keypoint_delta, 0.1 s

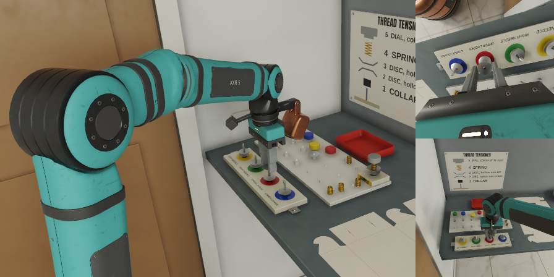R 86 535 920, 0 100 0, -34 0 94, 31. Camera 600, -6 43 90, 99 14 0

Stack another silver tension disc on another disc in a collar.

R500505500498501505502501494
